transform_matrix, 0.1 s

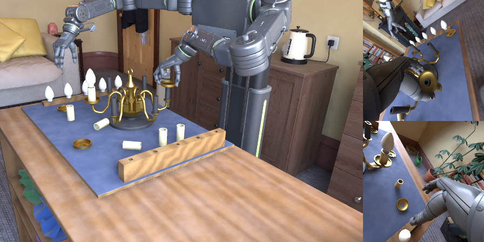R 543 -396 199, 0 1 -100, 91 41 0, 73, tips 12 -3 105, 20 82 106, 5 82 105, -8 34 56, -18 32 50. L 310 -62 161, 2 -1 -100, -52 85 -2, 51, tips 12 -7 104, 20 -70 105, 5 -71 105, -9 -36 47, -18 -35 43. Base. Camera 1094 820 521, -64 -65 -40, -73 69 4
right matrix: -0.410 0.912 -0.001 0.543 0.912 0.410 0.005 -0.396 0.005 0.001 -1.000 0.199; gripper: 0.073; thumb: 0.012 -0.003 0.105; index: 0.020 0.082 0.106; middle: 0.005 0.082 0.105; ring: -0.008 0.034 0.056; little: -0.018 0.032 0.050
left matrix: -0.851 -0.525 0.017 0.310 -0.525 0.851 -0.010 -0.062 -0.009 -0.018 -1.000 0.161; gripper: 0.051; thumb: 0.012 -0.007 0.104; index: 0.020 -0.070 0.105; middle: 0.005 -0.071 0.105; ring: -0.009 -0.036 0.047; little: -0.018 -0.035 0.043
base: 0.000 0.000 0.000

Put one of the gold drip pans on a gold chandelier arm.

right thumb: 0.013 -0.004 0.104; middle: 0.005 0.083 0.105; little: -0.017 0.032 0.050
left matrix: -0.851 -0.525 0.017 0.310 -0.525 0.851 -0.010 -0.062 -0.009 -0.018 -1.000 0.148; gripper: 0.036; thumb: 0.013 -0.020 0.103; index: 0.019 -0.063 0.104; middle: 0.005 -0.065 0.104; ring: -0.009 -0.035 0.047
